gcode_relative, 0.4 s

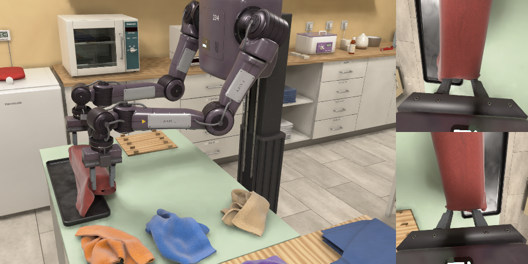R 565 -195 881, 5 -1 -100, 100 -2 5, 44. L 565 108 881, 5 1 -100, -100 -1 -5, 44. Base. Camera 775 1164 1482, -42 -83 -38, -89 45 2

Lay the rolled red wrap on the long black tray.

T1 G91 G1 X20.1 Y-0.3 Z-3.1 A0.0 B0.0 C0.0 S43.8
T2 G91 G1 X20.0 Y0.0 Z-4.2
